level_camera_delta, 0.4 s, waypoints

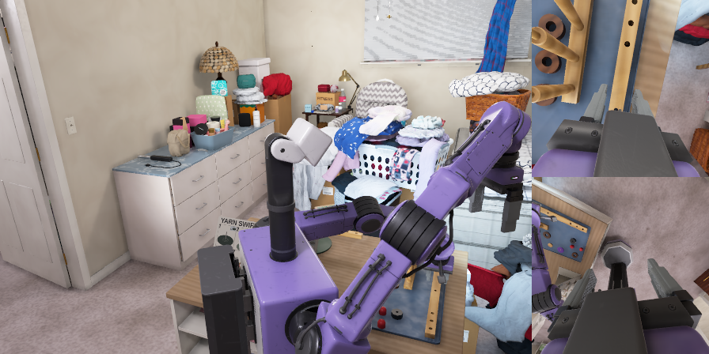R 476 431 842, 0 100 0, 20 0 -98, 94. L 577 914 1314, 18 90 40, 91 1 -42, 47. Base. Camera 1770, -2 34 94, 100 6 0

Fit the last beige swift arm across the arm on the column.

R500500500 L500529501499500499500 B500500500
